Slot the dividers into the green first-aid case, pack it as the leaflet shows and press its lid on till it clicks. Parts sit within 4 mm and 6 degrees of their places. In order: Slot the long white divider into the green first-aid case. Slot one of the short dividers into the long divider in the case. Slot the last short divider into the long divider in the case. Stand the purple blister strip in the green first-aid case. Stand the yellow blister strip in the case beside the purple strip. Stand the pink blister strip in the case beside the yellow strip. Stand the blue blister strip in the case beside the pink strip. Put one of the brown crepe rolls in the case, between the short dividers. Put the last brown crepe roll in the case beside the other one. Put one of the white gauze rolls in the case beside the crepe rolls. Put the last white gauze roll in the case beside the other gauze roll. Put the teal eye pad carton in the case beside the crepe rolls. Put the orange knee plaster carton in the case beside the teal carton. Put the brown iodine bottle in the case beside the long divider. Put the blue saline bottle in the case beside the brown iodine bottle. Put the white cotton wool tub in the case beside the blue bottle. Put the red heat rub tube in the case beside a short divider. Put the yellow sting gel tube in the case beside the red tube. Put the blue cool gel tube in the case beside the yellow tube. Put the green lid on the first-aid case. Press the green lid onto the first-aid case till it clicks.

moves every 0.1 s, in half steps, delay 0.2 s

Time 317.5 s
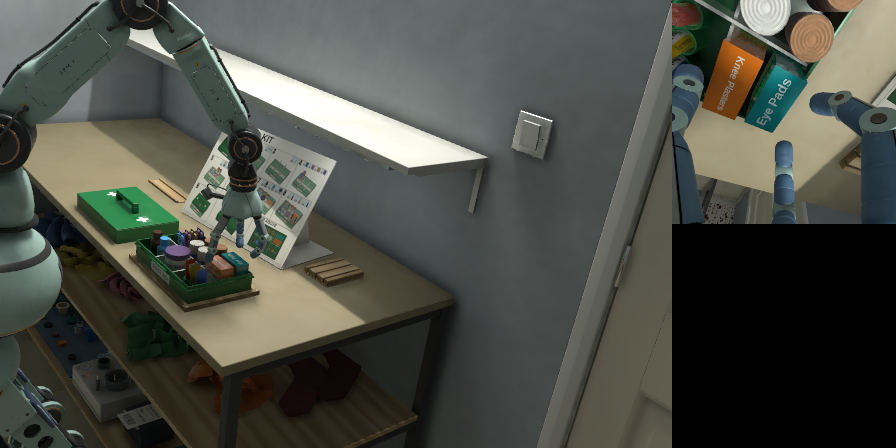C522 R469666614504600503578494562082t500420648i529517647m471517647e411538601

R500516500t500496498
R500518500t500496498
R500516500t500497499
R500516500
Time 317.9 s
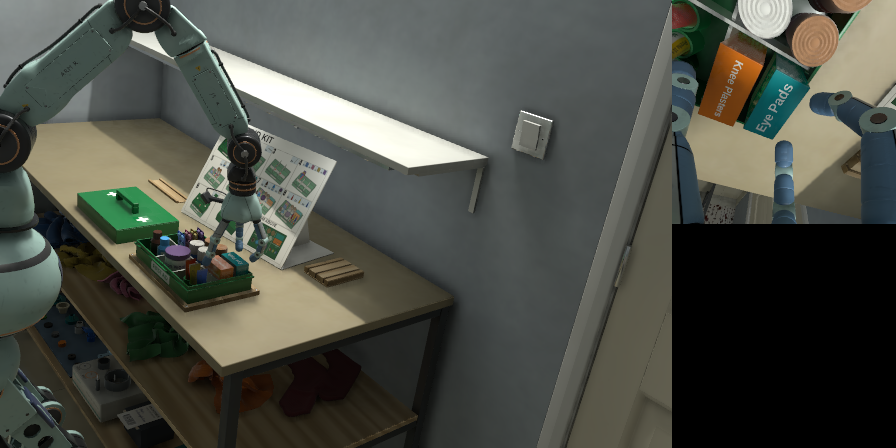C522 R468669614504600503578495562086t500414646i529517647m471517647e412540601

R498514500
R500508500t500499500
R500502500t500499499
Rt500499499
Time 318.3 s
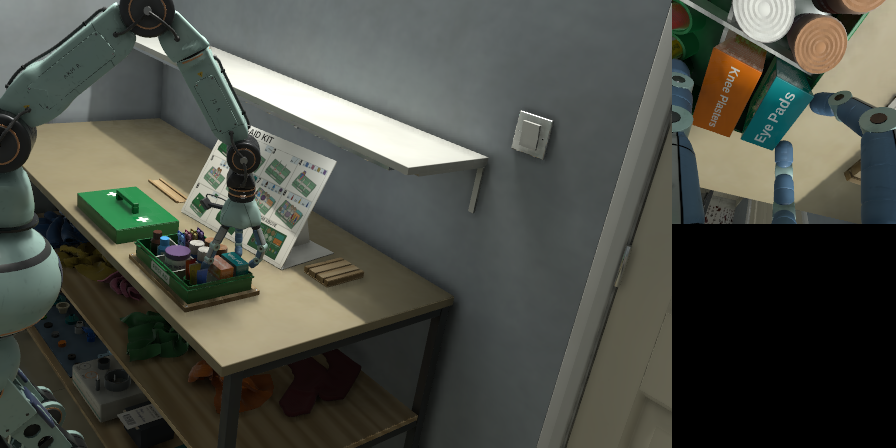C522 R468672614504600503578495562088t500411645i529517647m471517647e414541601

Rt500499499
Ri498499501m502499501
Rt500499499
Rt500499499
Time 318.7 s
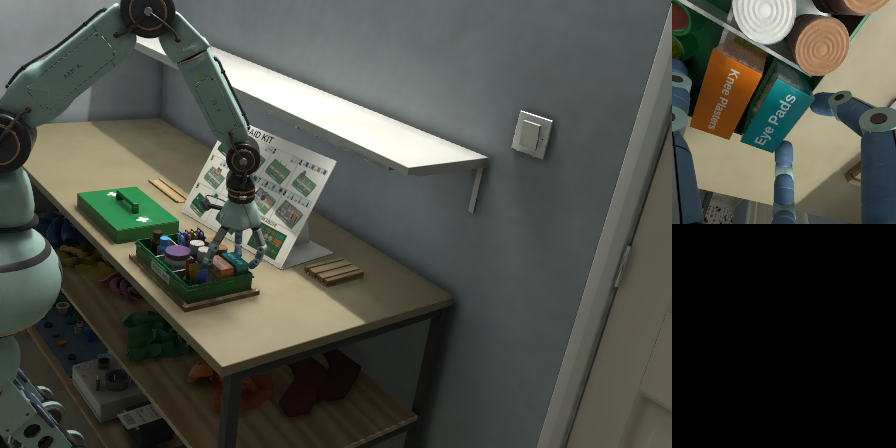C522 R468673614504600503578494562087t500410643i528516648m472516647e414542601

Ri498499501m502499501
Rt500499499
Ri498499501m502499501
Rt500501500
Rt500502501i498499501m502499501
Rt500503501i498499500
Rt500503501i497498500m503499500
Ri497498500m503498500
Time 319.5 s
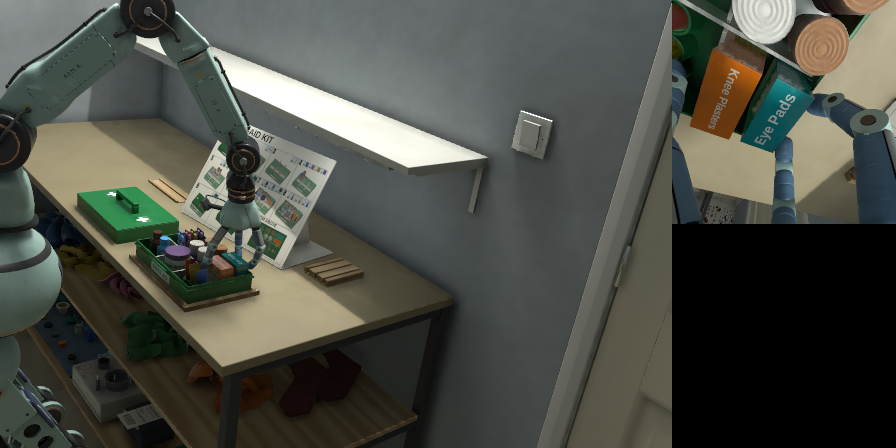C522 R468673614504600503578494562083t500410643i525515649m475515649e414542601

Rt500503501i497498500m503498500
Rt500503501i496498499m503498499
Rt500503501i496498499m504498499
Rt500503501i496498499m504498499
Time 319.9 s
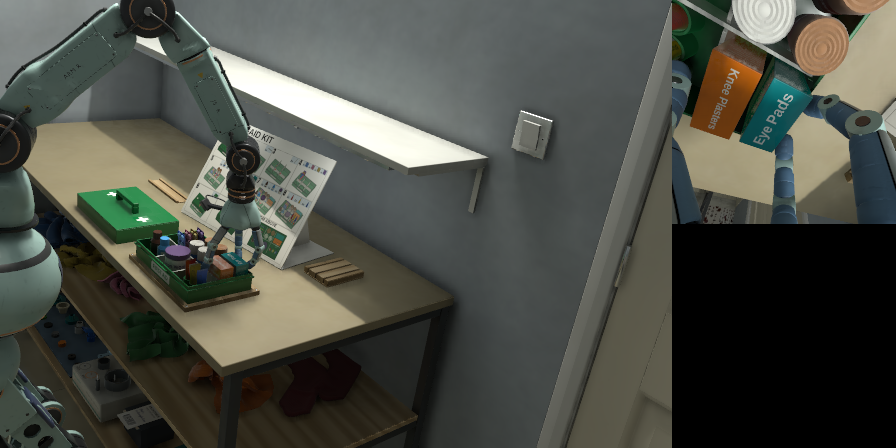C522 R468673614504600503578494562075t500414644i522513649m478513649e414542601

Rt500503500i497498499
Rt500503500i497498499m503498499
Rt500503500i497498499m503498499
Rt500505501i497498499
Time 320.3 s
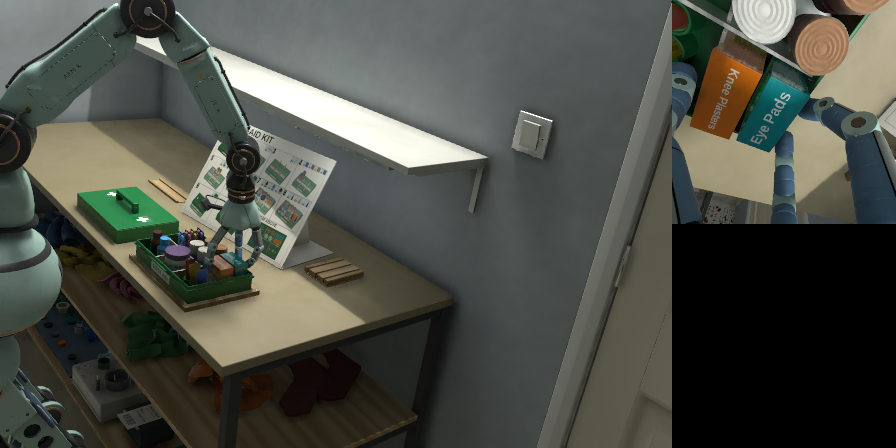C522 R468673614504600503578494562067t500418645i518510648m482511648e414542601

Rt500505501i497498499m503498499
Rt500505501i497498500
Rt500504501i497498500m503498500
hold
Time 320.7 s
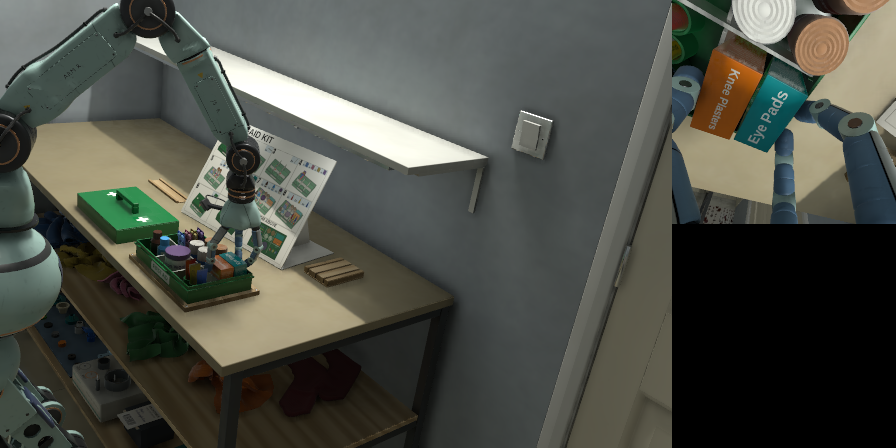C522 R468673614504600503578494562058t500423646i515508647m485509647e414542601

Ri497498499m503499500
Ri497498498m502499499
Rt500501500
hold
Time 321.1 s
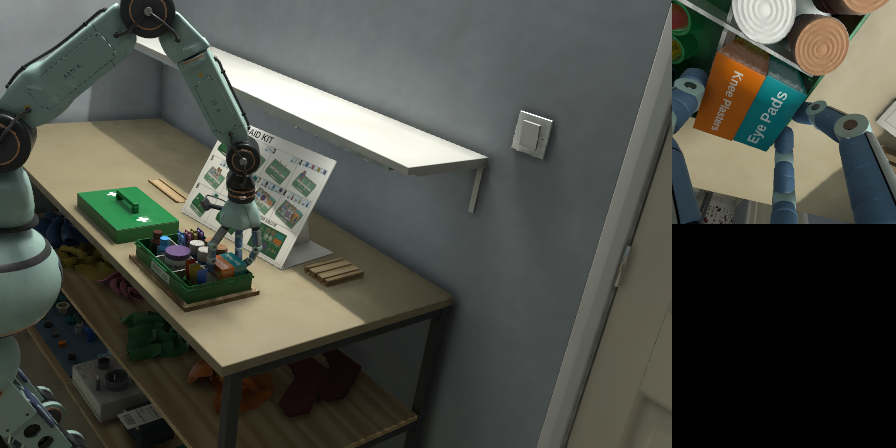C522 R468673614504600503578494562054t500426647i513507647m487508647e414542601

Ri498498499
Rt500501500i499497499
Ri500497499
Ri501497500
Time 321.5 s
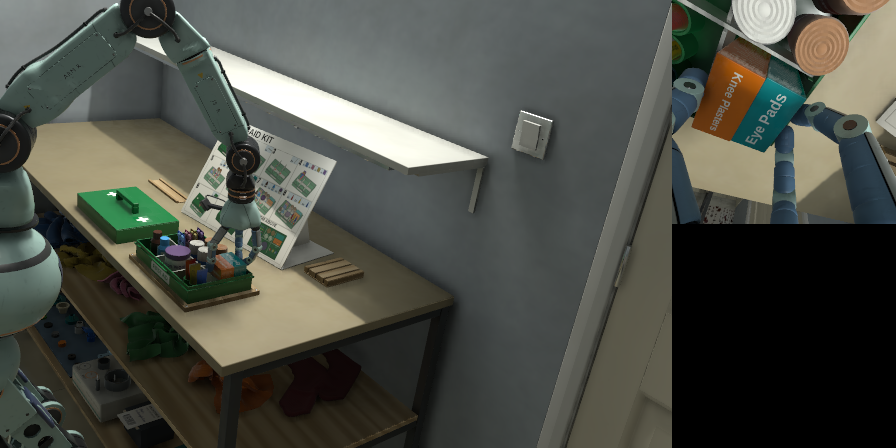C522 R468673614504600503578494562052t500425646i511507646m488507647e414542601

Ri501498500
Rt500501501i501498501
Rt500502501i501499500
Rt500503502i500499500
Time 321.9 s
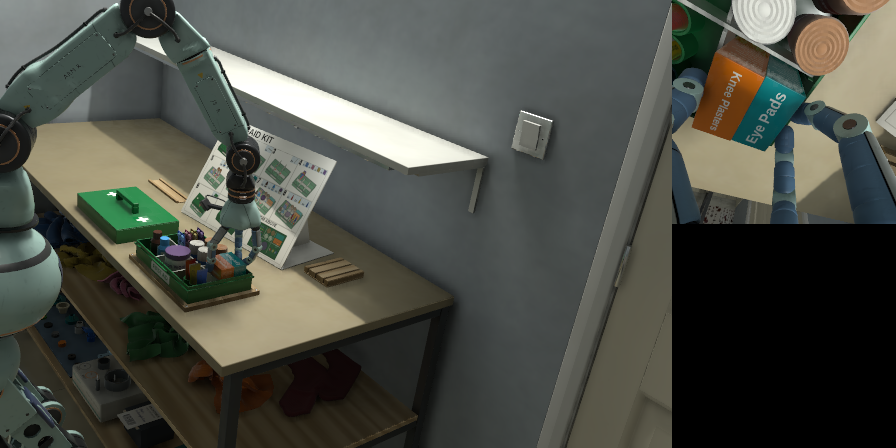C522 R468673614504600503578494562053t500425646i513506647m488507646e414542601

Ri498500499
hold
R502498500t500502500i497500499m500499501
Rt500499499m500498501
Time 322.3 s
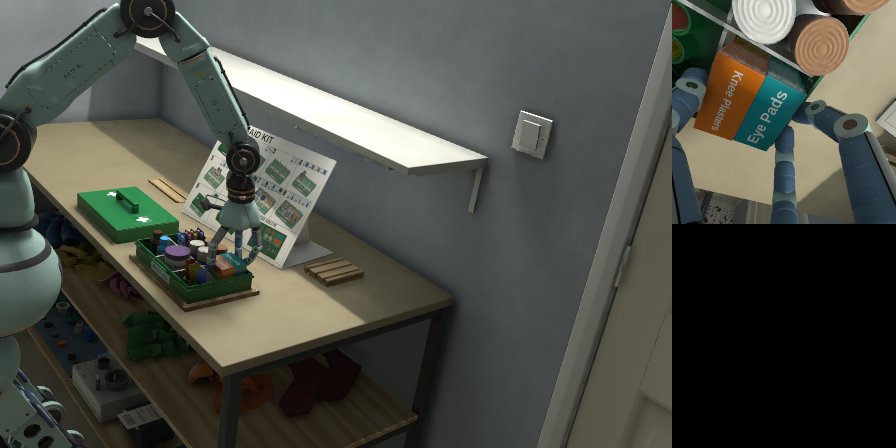C522 R468673614504600503578494562052t500426647i513507647m488507647e414542601

R502500502i498499499m501497500
Rt500499499i499498499m501496499
R500502500t500500499i501499500m500498499
R500502500m499499499
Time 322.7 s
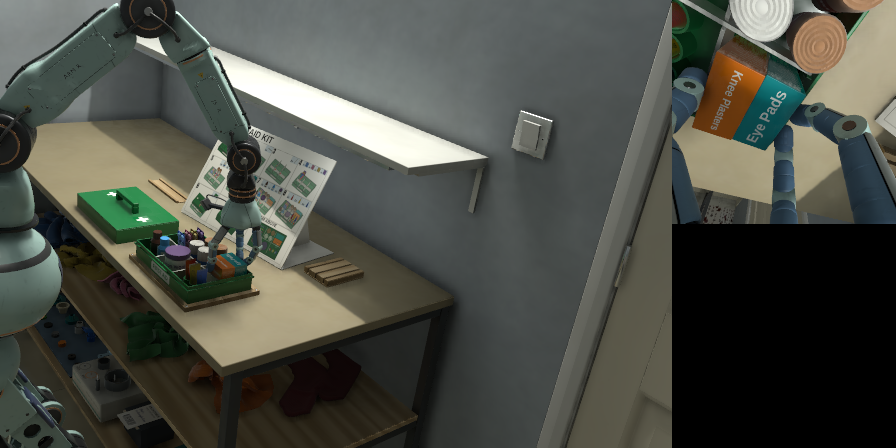C522 R469673614504600503578494562052t500424646i510507646m488506647e414542602

R500502500t500502500m499501500
Rt500503501m499502500
Rt500504502m500503500
Ri501500500
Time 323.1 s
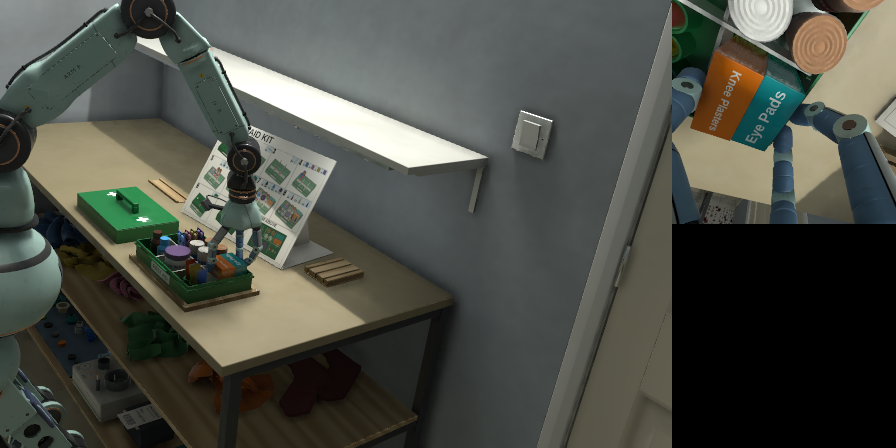C522 R469673614504600503578494562052t500425646i511507647m487507647e414542602

Rt500503502m501500500
R500498502t500501501i501499500m501499500
Ri501498500m501498500
R502500502t500499499
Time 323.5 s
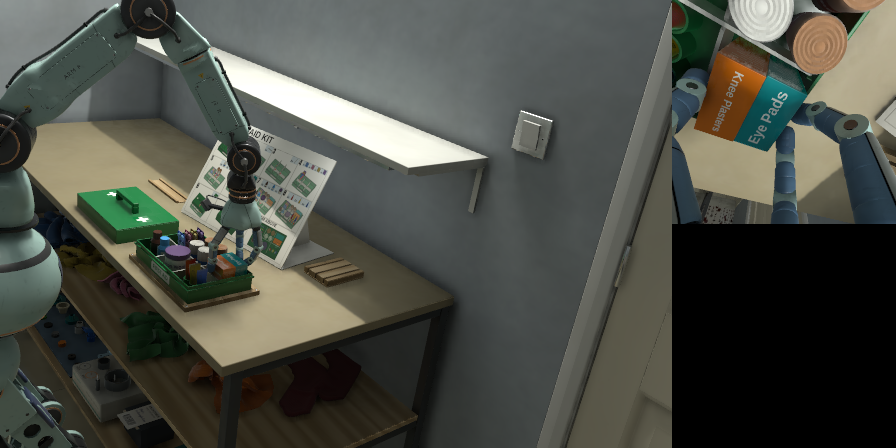C522 R469673614504600503578494562052t500427647i512508647m488509647e414542602

Ri500497499m500496499
R500502502t500499499i498497499m500496499
Rt500500499i497497499
R500502500i497499499
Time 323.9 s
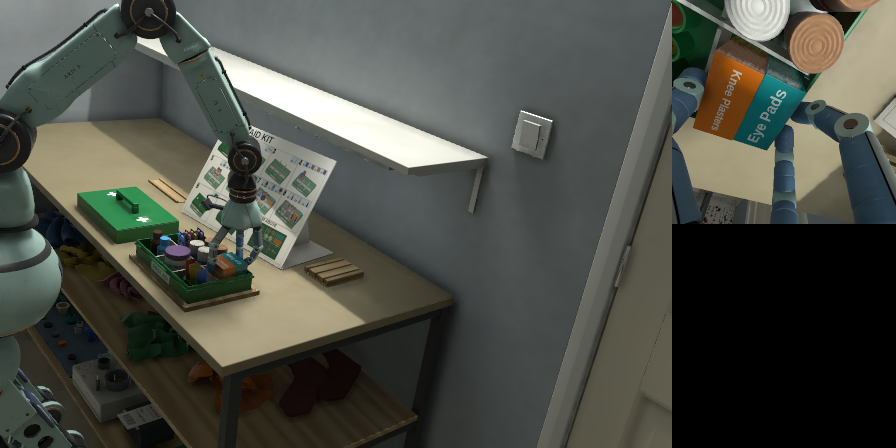C522 R469673615504600503578494562053t500424646i512506646m488506647e414542602

Rt500503500i498500499m501500499
hold
hold
Rt500498500i502501500m498501500
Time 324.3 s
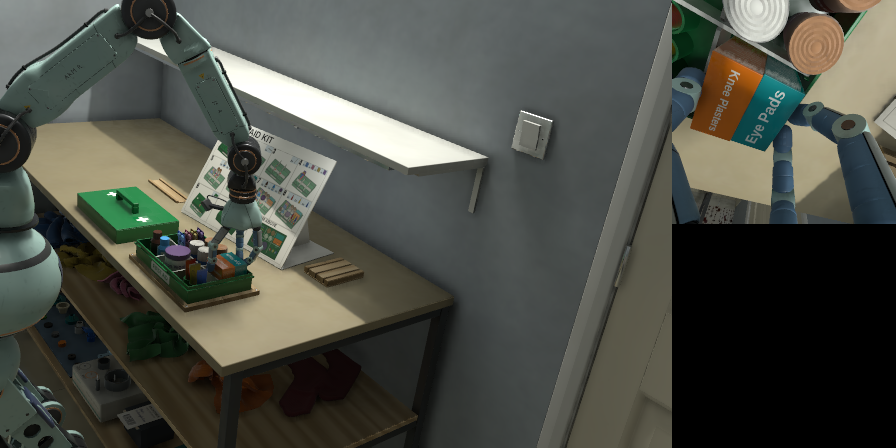C522 R469673615504600503578494562051t500425645i510506646m488506646e414542602

Rt500503502
Rt500503502i502501500m498501500
Rt500503502i502501500m498501500
Rt500503502i502501500m498500500
Ri503500500m497500500
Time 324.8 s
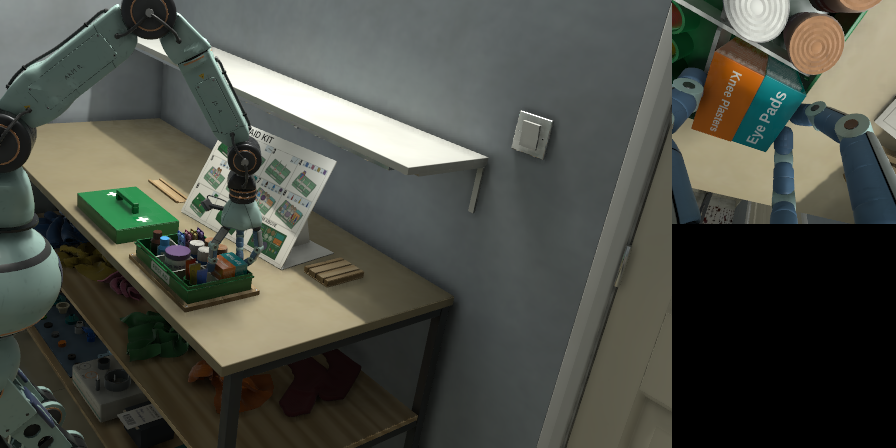C522 R469673615504600503578495562053t500426647i512507646m486508646e414542602

hold
Ri503499500m497499500
Ri503499500m497499500
hold
Rt500501501i503500500m498500500
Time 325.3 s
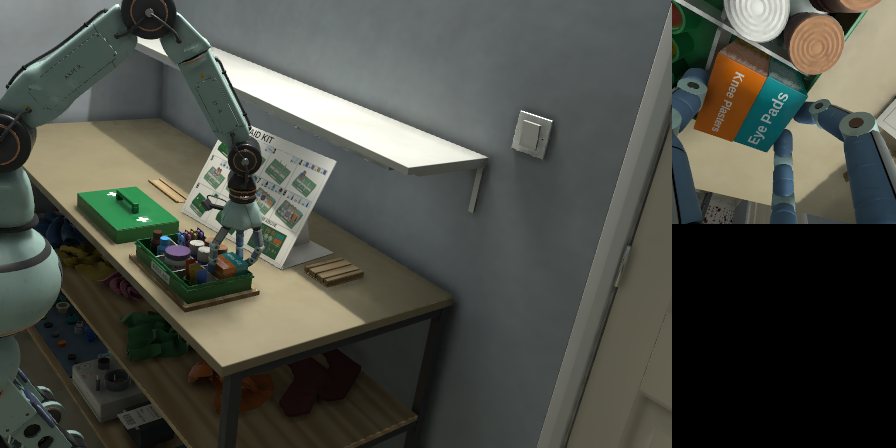C522 R469673615504600503578495562058t500426648i516508646m483508646e414542602

Ri502501500m498501500
Rt500500501i502502500m499502500
R498500500t500498500i501503500m499503500
R498500498t500495499i501502500m498502500
R498500498t500493498i502502500m499501500
Rt500496499i502501500
hold
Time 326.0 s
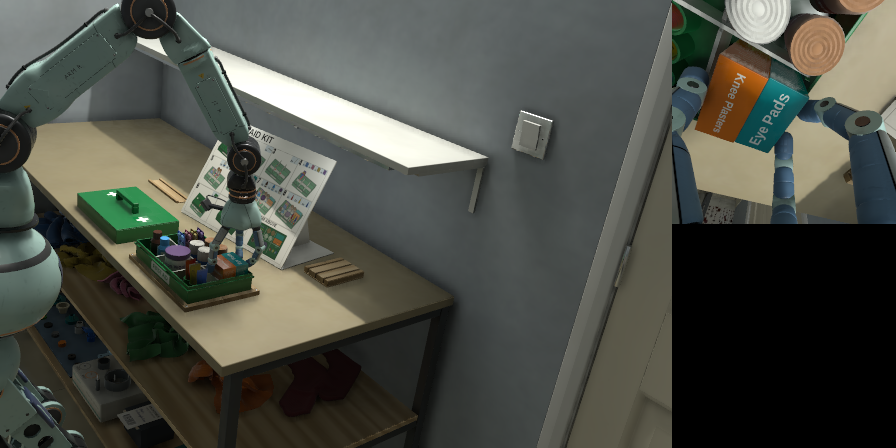C522 R469673614504600503578495562065t500422648i518511646m481511646e414542602

Rt500499500
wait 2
R498500500t500499500i500500501
R498502498
R498502498t500499500
R498500498t500498499
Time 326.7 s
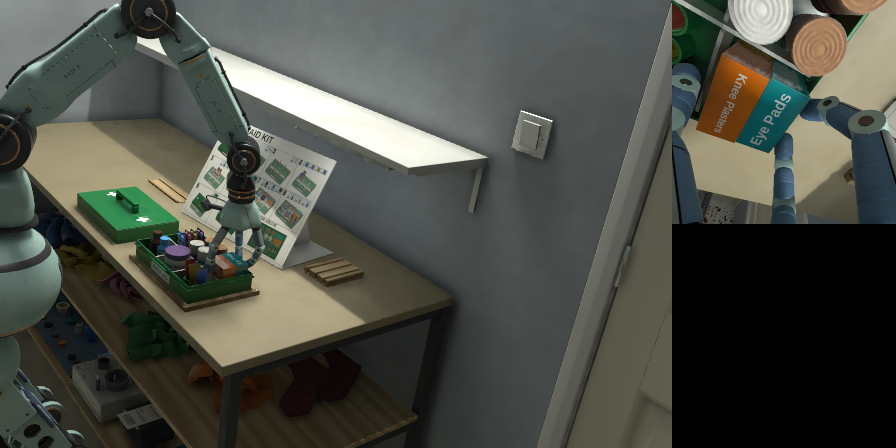C522 R468673614504600503578494562069t500418647i520512646m480511646e414542602

Rt500498499
hold
hold
R502500502
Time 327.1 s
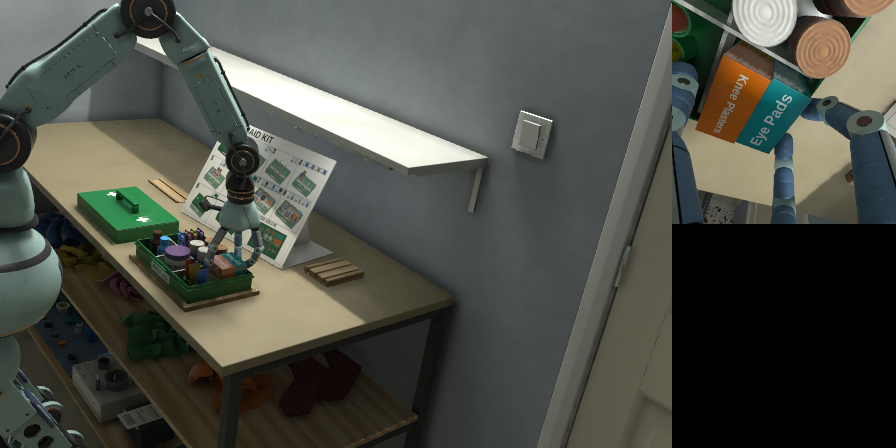C522 R468673614504600503578494562071t500416646i520512647m480511646e414542602

R506498504
R506486504
R504474502
R500460500
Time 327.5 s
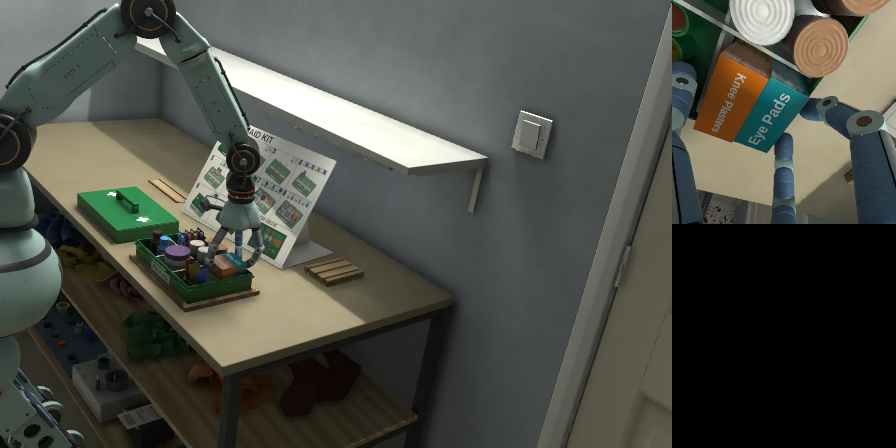C522 R469673614504600503578494562071t500416646i520512647m480511646e414541602

R500452500
R500446500
R500450500
R500468500
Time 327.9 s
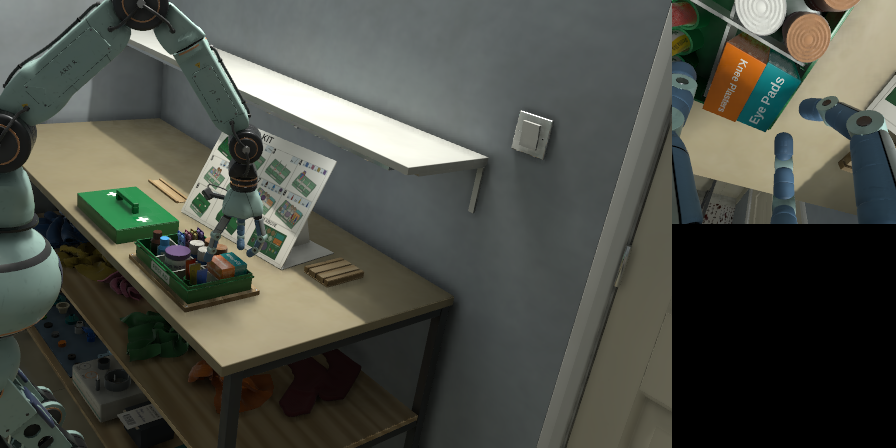C522 R469663615505600503578494562071t500416646i520512647m480511646e408536600

hold
hold
hold
R483496517500500502500t500518501i520511500m480512501
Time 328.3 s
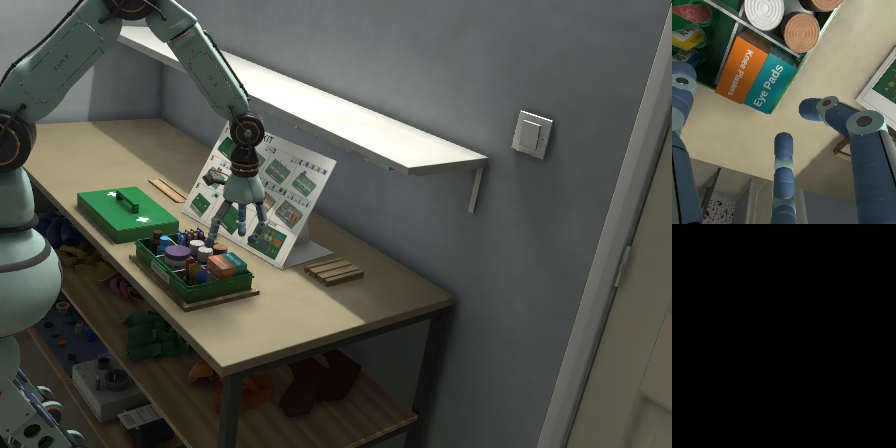C522 R469658615505600503578494562071t500416646i520512647m480511646e406534600

R459490535t500522501
R435490555t500521500m483510500
R420496570498500502500t500518499
R411498579t500516499
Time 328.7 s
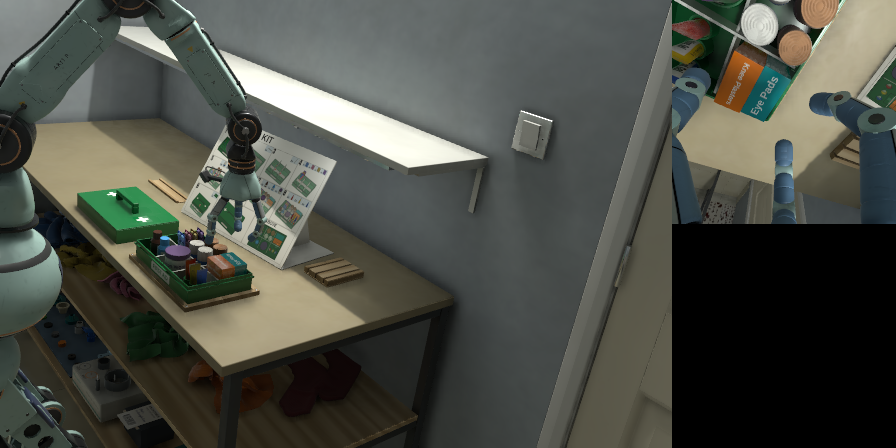C522 R463657620504600503578495562082t500434647i536521647m465520647e401532602

R409498581t500503500i497498499m503498499
R407500581500500502500t500507499i488493497m513493497
R407500581t500503500i498499500m502499500
R405500583t500512499i492496499m508496499
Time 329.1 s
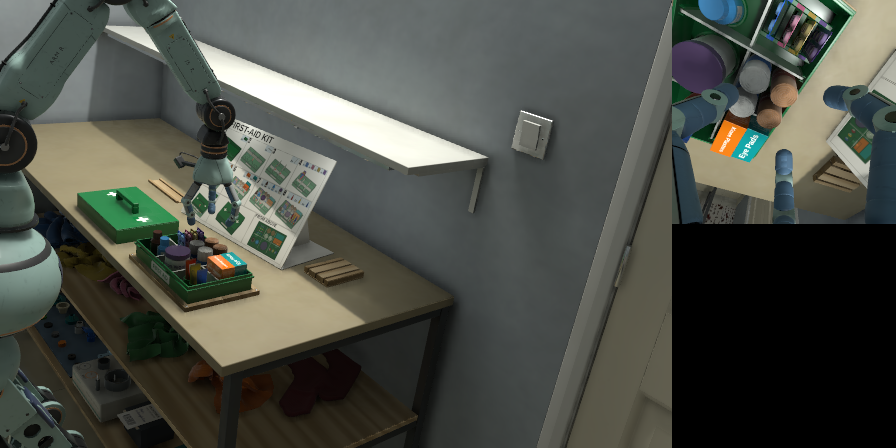C522 R444656637503600502579496562077t500448647i538522646m462522646e391528608

R407498583500500504500t500502500i507504501m492504501
R407500581
R409500581
R405500583500498504500
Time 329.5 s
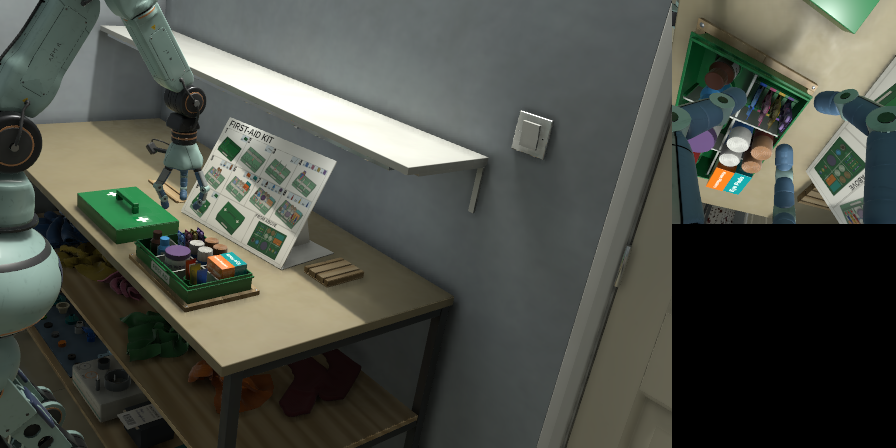C522 R425656653502600501579498562063t500457646i532519646m468519646e385527613

R407500581
R411502579
R413504579
R420512572500500504500
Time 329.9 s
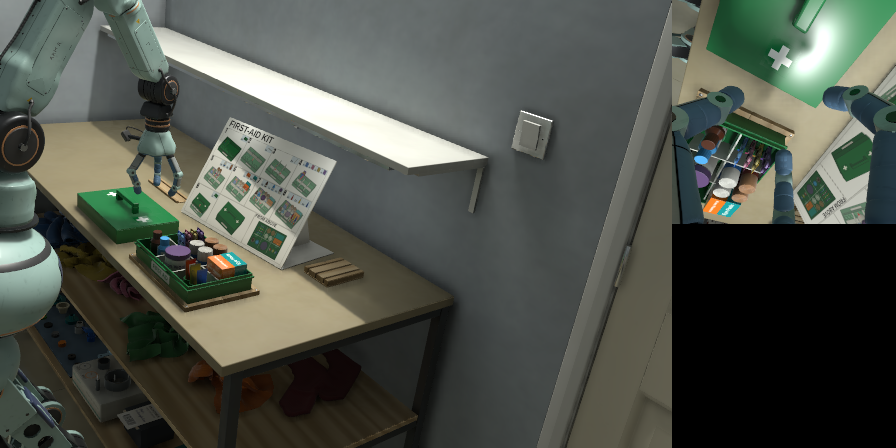C522 R403656672501600500578499562075t500454646i539523646m460523646e377528623

R433518561
R457526539
R478532518
R494522505
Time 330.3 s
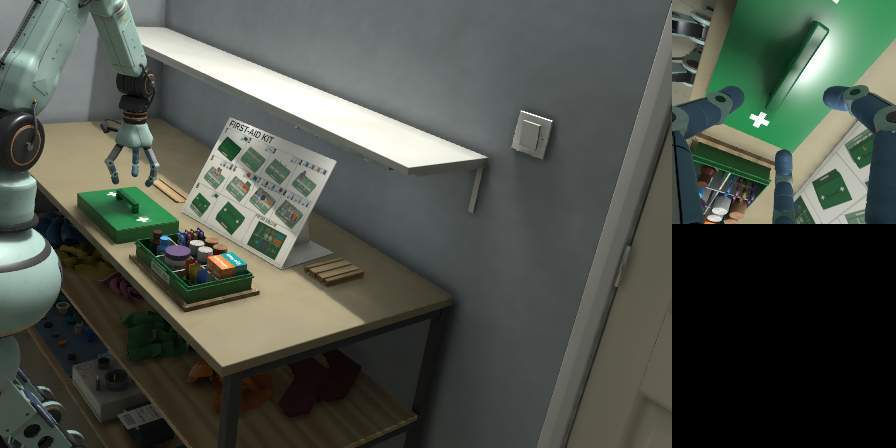C522 R388658686500600499578501562075t500454646i539523646m460523646e373531630

hold
hold
R496514498
R494528498
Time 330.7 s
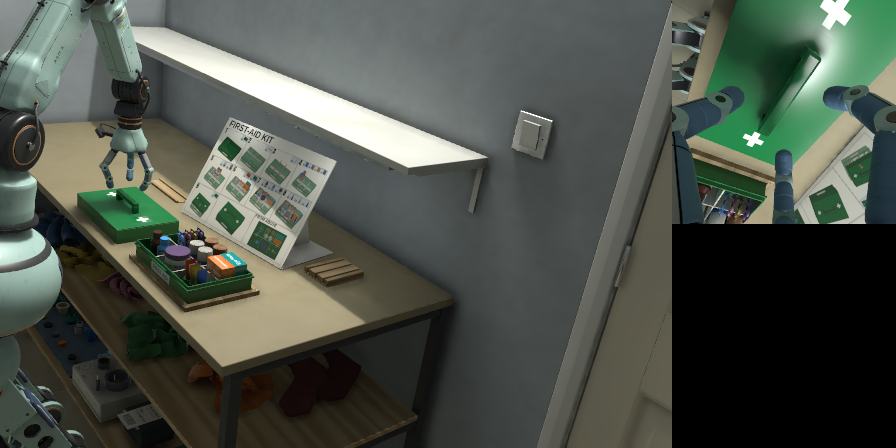C522 R385663688500600500578501562075t500454646i539523646m460523646e373534634

R496536498502502500500
R498536498
R498532500500500500500
R500526500
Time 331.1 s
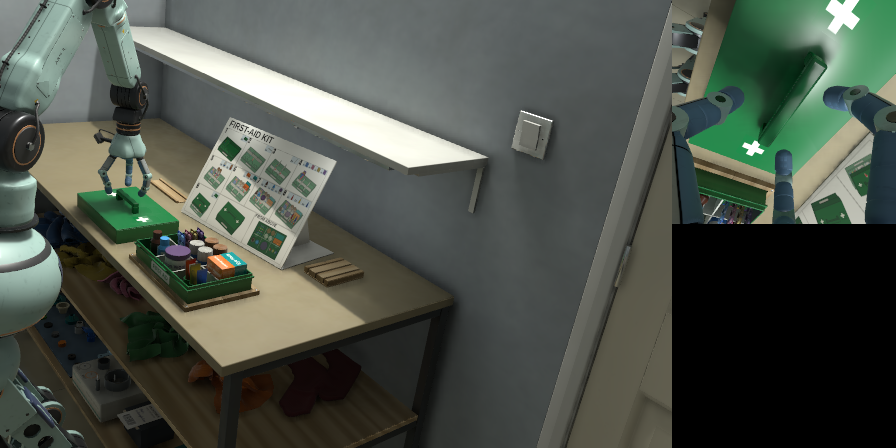C522 R384669688499600500579500562075t500454646i539523646m460523646e374537638

R500514500
R500504500
hold
hold
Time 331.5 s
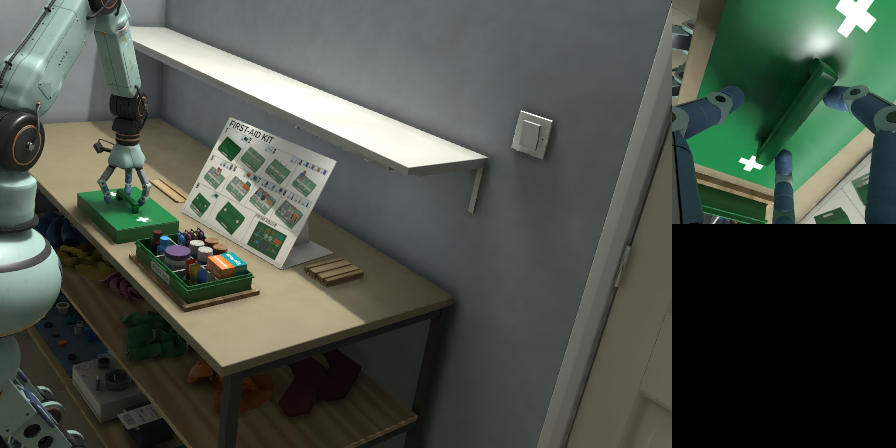C522 R384673688499600500579500562075t500454646i539523646m460523646e374539640

Rt500512501i493496500m507496500
Rt500507503
Rt500509502
Rt500512501
Rt500514499
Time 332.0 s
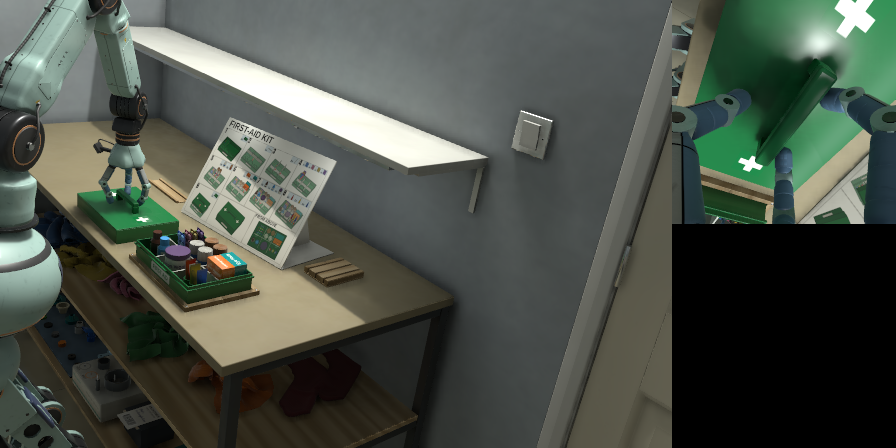C522 R384673688499600500579500562064t500462648i535520647m464520646e374539640

Rt500514498
Rt500515497
Rt500514497
Rt500514497
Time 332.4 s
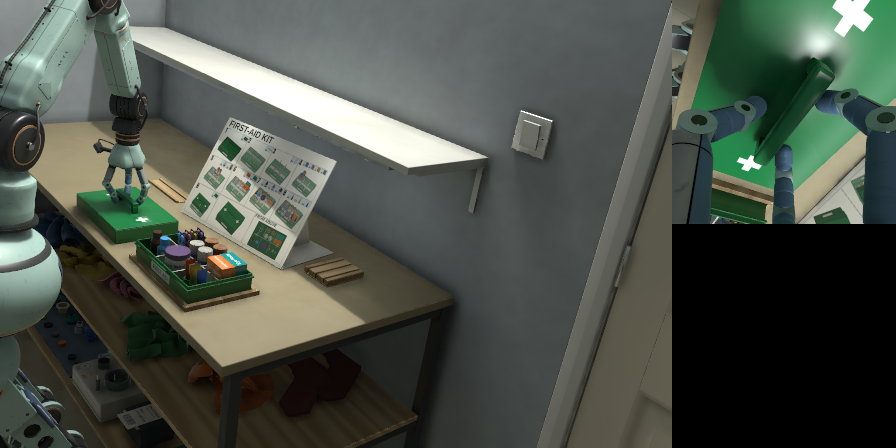C522 R384673688499600500579500562050t500478647i533519646m467519646e374539640

Rt500514496
Rt500514495
Rt500514495m501498501
Rt500514494i500495501m502496501
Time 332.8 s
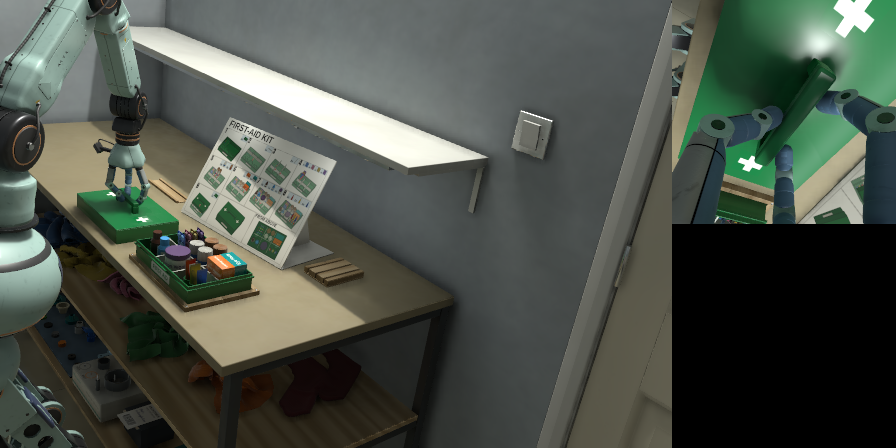C522 R384673688499600500579500562041t500491645i532520646m467520646e374539640

Rt500514493i500491500m502492500
Ri500488500m503488499
Ri498487499m504486498
Ri496486498m505485497
R500498500
